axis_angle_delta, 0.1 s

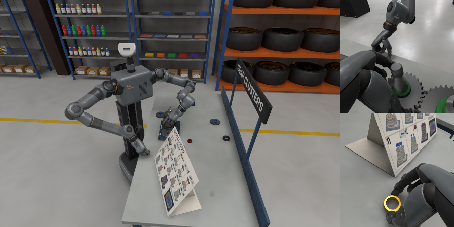R 468 -144 865, -2 41 -91, 99 -12 -7, 15, tips 16 24 123, 25 68 125, 6 44 68, -13 40 60. L 410 104 1002, -43 -4 -90, -19 98 4, 61, tips 17 6 124, 28 -98 125, 6 -43 74, -13 -40 66. Base. Camera 1331 -557 1881, -66 48 -58, 59 81 0

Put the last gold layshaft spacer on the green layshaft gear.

right position: 0.0 0.0 0.0; gripper: 0.1; thumb: 0.2 0.8 -0.1; index: -0.1 -0.9 -0.2; middle: 0.0 0.0 -0.3; ring: 0.0 0.1 -0.2
left position: 0.8 0.2 1.7; gripper: 6.1; thumb: 0.0 0.0 0.0; index: 0.0 0.0 0.0; middle: 0.0 0.0 0.0; ring: 0.0 0.0 0.0
base: 0.0 0.0 0.0
